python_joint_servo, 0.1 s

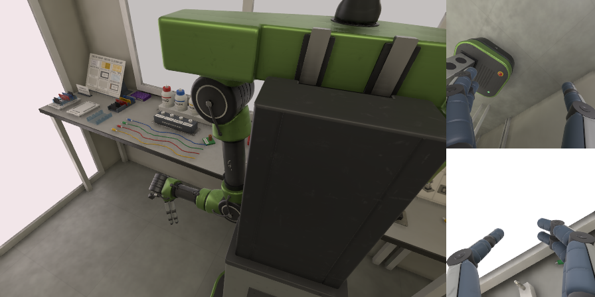R joints -16 6 98 26 -7 88, 720 -105 1088, 94 -29 -15, -33 -86 -39, 52, tips 0 -35 145, 12 34 147, -12 34 147. L joints 80 -16 97 33 -66 122, 184 480 727, -2 -16 -99, 87 48 -10, 126, tips 0 75 145, 12 -74 147, -12 -74 147. Torso joints 674. Base. Camera -416 70 1663, 75 22 -63, 31 -95 4
right.servo_j([-0.287, 0.113, 1.702, 0.453, -0.118, 1.532])
right.gripper.move(0.052)
right.move_thumb(0.000, -0.035, 0.145)
right.move_index(0.012, 0.034, 0.147)
right.move_middle(-0.012, 0.034, 0.147)
left.servo_j([1.398, -0.282, 1.695, 0.584, -1.153, 2.132])
left.gripper.move(0.126)
left.move_thumb(0.000, 0.075, 0.145)
left.move_index(0.012, -0.074, 0.147)
left.move_middle(-0.012, -0.074, 0.147)
torso.move(0.674)
base.move(0.000, 0.000, 0.000)

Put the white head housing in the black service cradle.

right.servo_j([-0.260, 0.192, 1.661, 0.477, -0.460, 1.589])
